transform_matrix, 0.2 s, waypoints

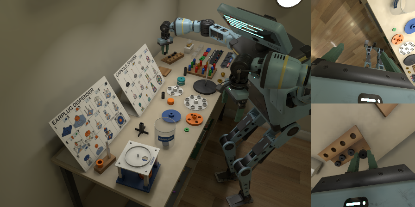R 392 -755 75, 0 0 -100, 97 25 0, 24. L 398 291 356, 0 -1 -100, 0 -100 1, 110. Base. Camera 891 1011 1048, -18 -75 -63, -97 23 1
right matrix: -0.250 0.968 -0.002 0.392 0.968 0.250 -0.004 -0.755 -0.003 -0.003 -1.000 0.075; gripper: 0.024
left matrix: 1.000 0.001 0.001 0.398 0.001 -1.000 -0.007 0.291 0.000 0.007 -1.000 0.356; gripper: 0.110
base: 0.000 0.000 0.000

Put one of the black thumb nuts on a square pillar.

right matrix: -0.257 0.966 -0.009 0.395 0.966 0.257 -0.001 -0.730 0.001 -0.009 -1.000 0.119; gripper: 0.015
left matrix: 1.000 0.001 0.001 0.398 0.001 -1.000 -0.007 0.291 0.001 0.007 -1.000 0.356
